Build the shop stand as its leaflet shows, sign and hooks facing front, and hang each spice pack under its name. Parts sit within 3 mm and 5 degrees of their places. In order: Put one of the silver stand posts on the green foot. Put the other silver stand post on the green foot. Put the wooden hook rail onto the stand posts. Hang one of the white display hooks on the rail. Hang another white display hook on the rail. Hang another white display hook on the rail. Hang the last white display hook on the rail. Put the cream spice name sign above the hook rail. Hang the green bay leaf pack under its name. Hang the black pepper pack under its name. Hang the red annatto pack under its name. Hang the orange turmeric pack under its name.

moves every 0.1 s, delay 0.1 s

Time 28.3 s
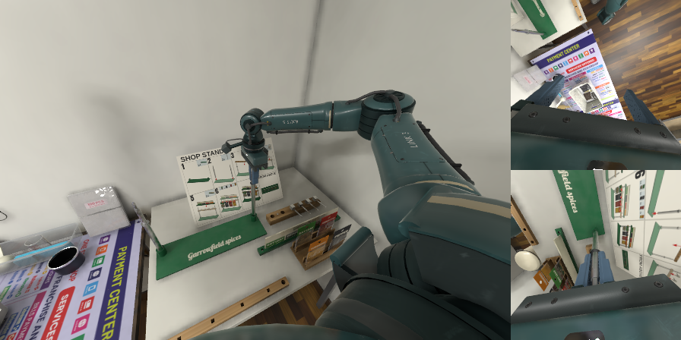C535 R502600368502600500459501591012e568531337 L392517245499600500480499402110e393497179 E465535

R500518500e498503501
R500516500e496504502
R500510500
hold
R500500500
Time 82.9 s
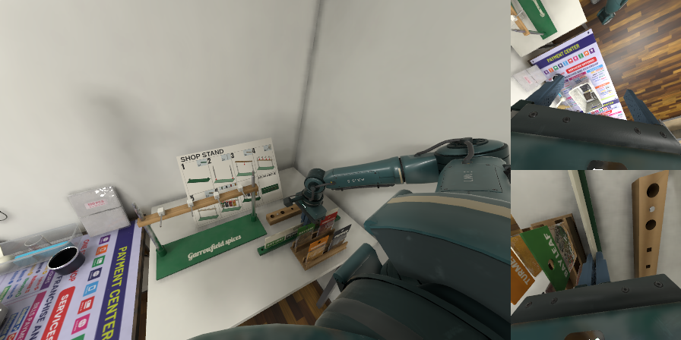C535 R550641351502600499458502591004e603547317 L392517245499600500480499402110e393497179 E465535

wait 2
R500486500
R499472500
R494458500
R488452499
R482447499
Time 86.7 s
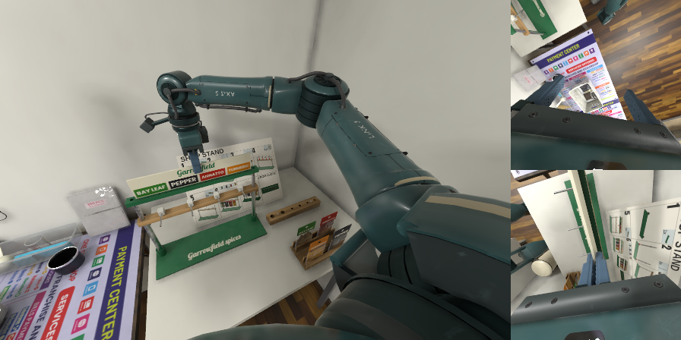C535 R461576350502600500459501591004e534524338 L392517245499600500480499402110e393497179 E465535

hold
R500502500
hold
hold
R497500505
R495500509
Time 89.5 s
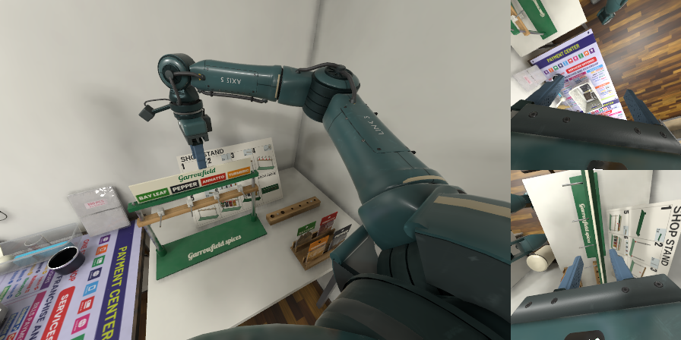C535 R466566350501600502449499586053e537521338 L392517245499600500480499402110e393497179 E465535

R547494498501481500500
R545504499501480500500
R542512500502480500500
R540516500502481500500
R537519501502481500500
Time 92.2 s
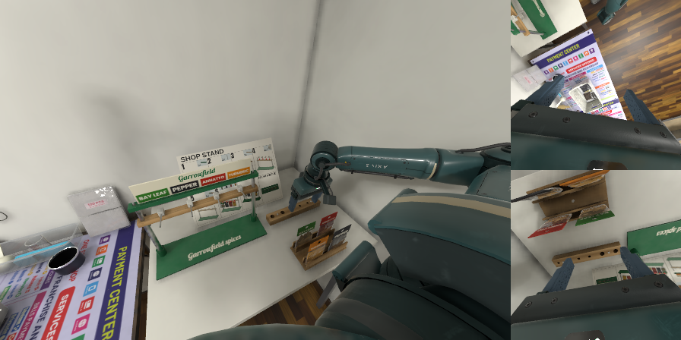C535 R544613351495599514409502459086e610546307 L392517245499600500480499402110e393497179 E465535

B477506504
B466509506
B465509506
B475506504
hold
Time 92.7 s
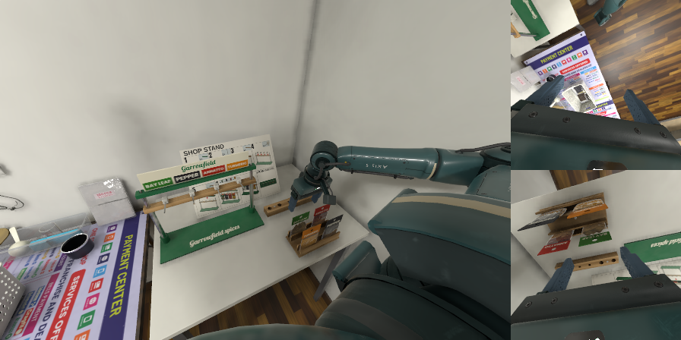C535 R543613352495599514409502459086e610546309 L392517245499600500480500402110e392497182 E465535

hold
hold
hold
hold
hold
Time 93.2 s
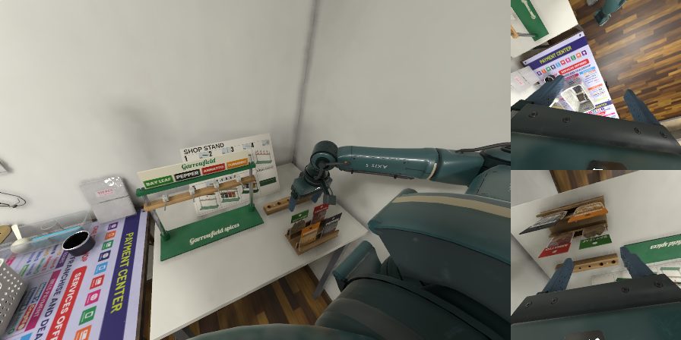C535 R543613351495599514409502459086e610546307 L392517246499600500480499402110e393497179 E465535

hold
hold
hold
R500509500
R501518500
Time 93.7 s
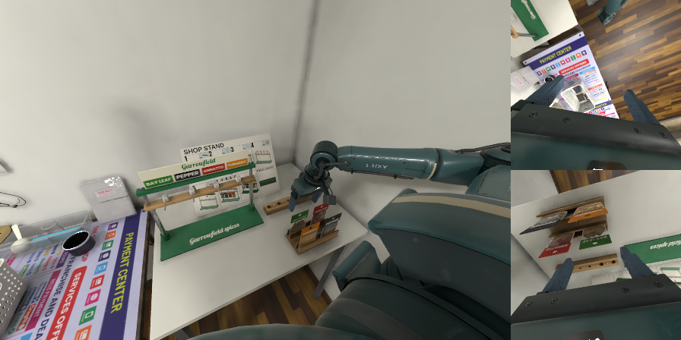C535 R543613351495599514409502459086e610546307 L392517245499600500480499402110e393497179 E465535

R501524500
R501524500
R500520500
R500515499
R500508500
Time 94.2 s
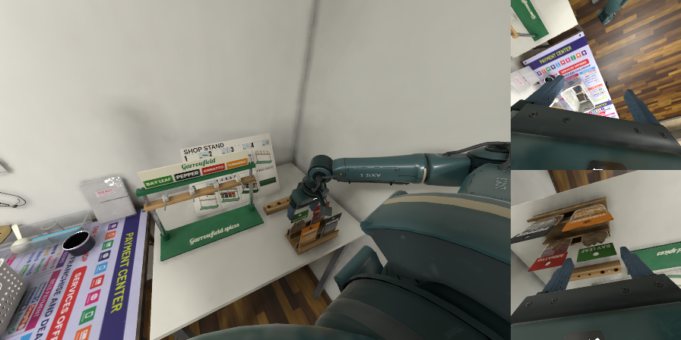C535 R544624351496599514409502459086e609546309 L392517245499600500480499402110e393497179 E465535

R500503500
hold
R500500500500501501481
hold
R501500499500500500500
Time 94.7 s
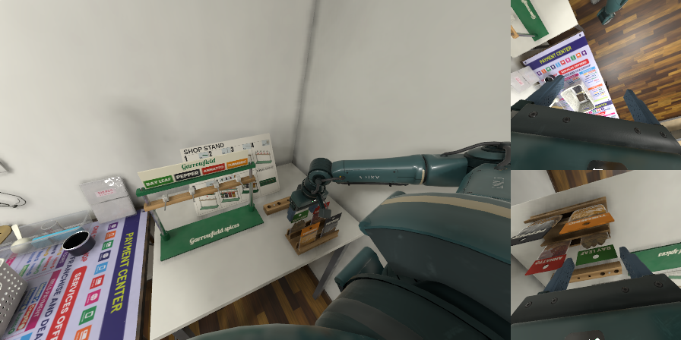C535 R544626351495599514408501460079e609546310 L392517245499600500480499402110e393497179 E465535

hold
R500500500
hold
hold
hold
R500488500
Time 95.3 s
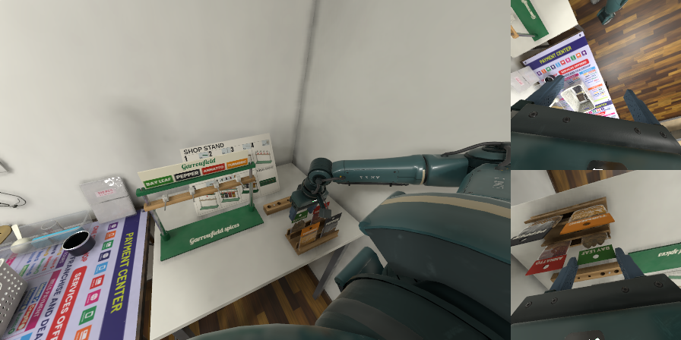C535 R544626351495599514409501460069e609546310 L392517245499600500480499402110e393497179 E465535

R500475501
R499464501
R496461499501500500500
R486461496
R473464492501500500500
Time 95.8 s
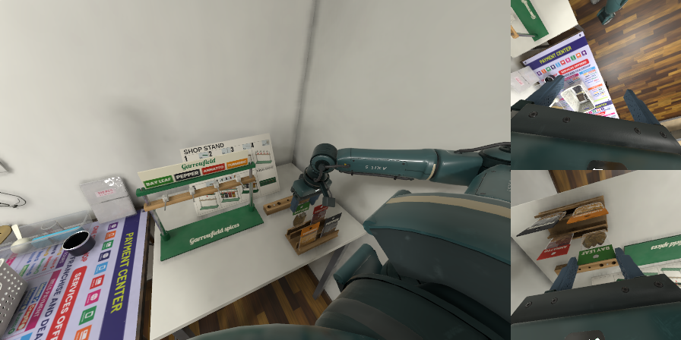C535 R543613351495599515408501460069e610545307 L392517245499600500480499402110e393497179 E465535

R460470488502500501500
R453478485502500501500
R449485485502500501500
R448489485e459490537
R447492485e455487536
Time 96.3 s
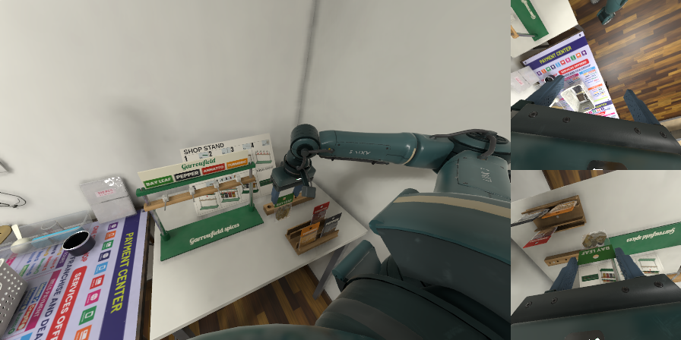C535 R523598346494598518408502460069e600544320 L392517245499600500480499402110e393497179 E465535

R447493485e449488534
R447496485e446493530
R446497486e444492525
R446499486
R446498487
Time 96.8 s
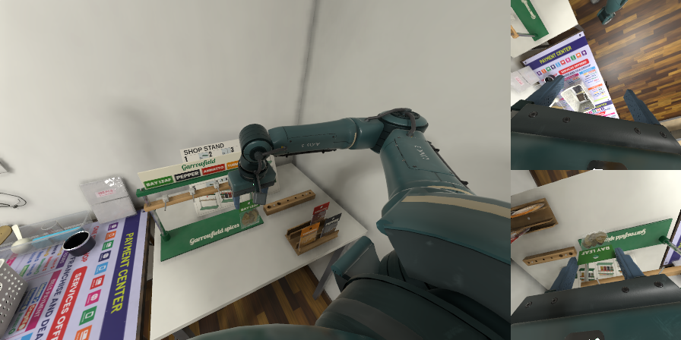C535 R496595338494598519408502460069e573538337 L392517245499600500480499402110e393497179 E465535

R446500487
R446501487
R446502488499499501500
R446502489
R446503491
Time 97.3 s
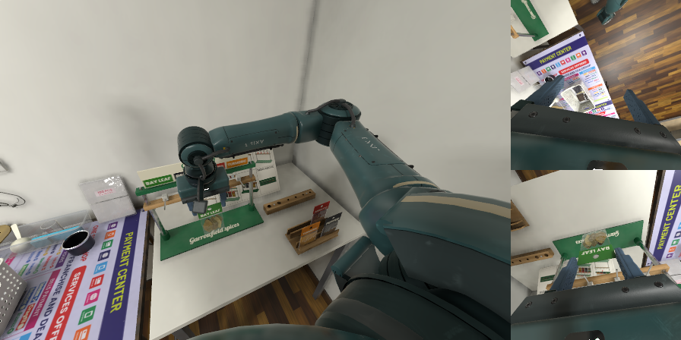C535 R467595332494598519408502460069e543536342 L392517245499600500480499402110e393497179 E465535

R446504492
R451505496
R459505501
R472504509
R484504513
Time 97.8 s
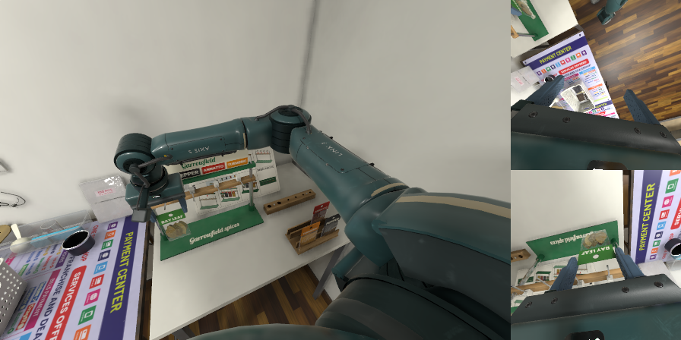C535 R442597329494598519409502460069e518538337 L392517245499600500480499402110e393497179 E465535

R494502511
hold
hold
hold
R497502505
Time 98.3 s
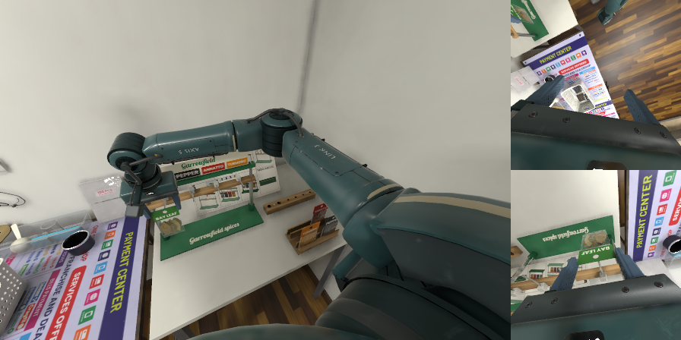C535 R437598333493598519409502459069e515539336 L392517245499600500480499402110e393497179 E465535

R494503510
R492504513500501499500
R492504515
R493504516500500500500
R494504516
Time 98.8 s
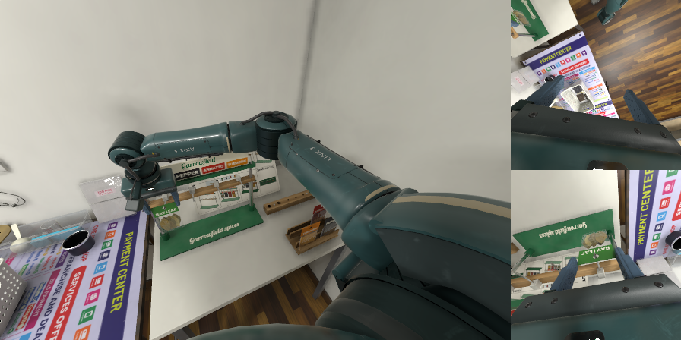C535 R434600339494598519408502460069e512540334 L392517245499600500480499402110e393497179 E465535

R495505511
R497506507
hold
hold
R500500500
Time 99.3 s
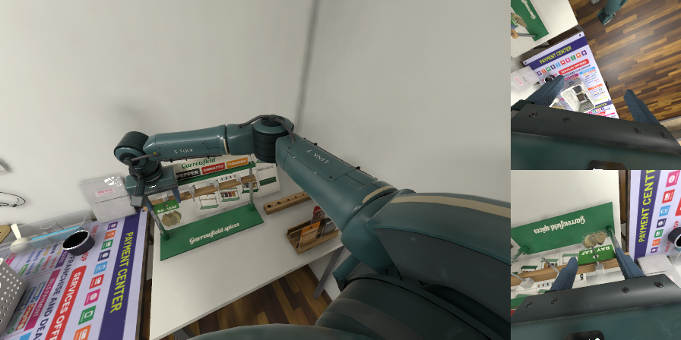C535 R433602343494598519408502460069e511542334 L392517245499600500480499402110e393497179 E465535

hold
R499500500500500500508
hold
hold
hold
hold
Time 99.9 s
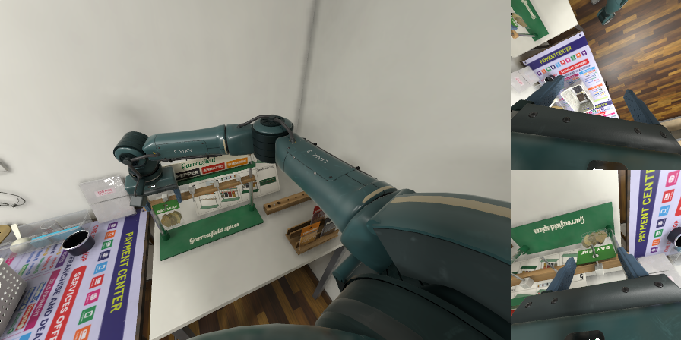C535 R432602343494598519408502460077e511542334 L392517245499600500480499402110e393497179 E465535

hold
R501488500
R504476500500500500510
R516469501
R530471501
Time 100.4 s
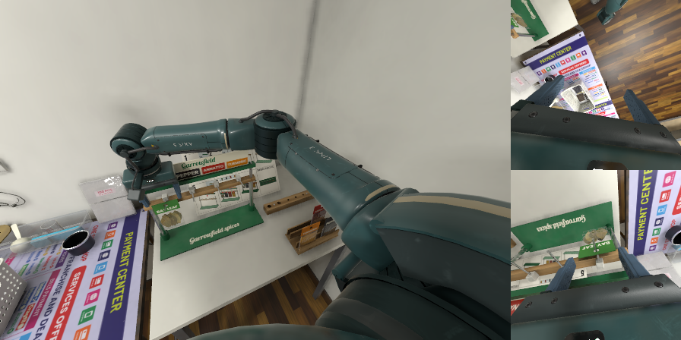C535 R434595343494598519408502460083e512539334 L392517245499600500480499402110e393497179 E465535

R544479502
R552488502499500499500
R556495502e555495512
R557500501e556496508
R558504502
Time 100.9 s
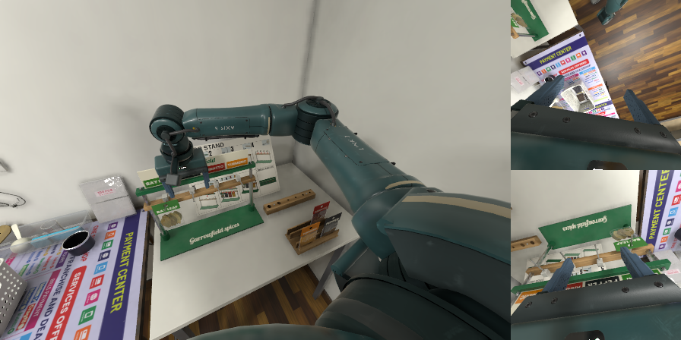C535 R458588344494598518408502460087e533535340 L392517245499600500480499402110e393498179 E465535

R557507502
R557508502499500500500
R557510502
R556511503499500499500
R556512503
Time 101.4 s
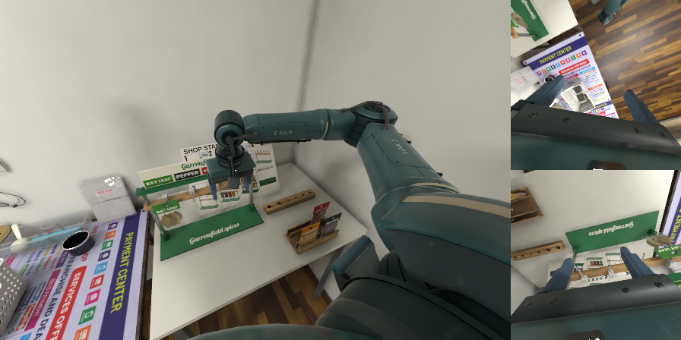C535 R487592344493598517409501460087e563537340 L392517245499600500480499402110e393497179 E465535

R555513503499500499500
R555514502
R555514503
R555514503
R555515503499500499500
